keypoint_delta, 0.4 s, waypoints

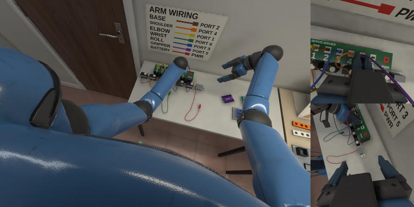R 373 618 494, -49 84 24, 44 0 90, 94. L 155 735 600, 13 86 49, 97 0 -25, 12. Camera 817, 0 90 45, 100 0 0

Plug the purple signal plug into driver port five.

R501501502500500499500500499 L500500502511501494490501500
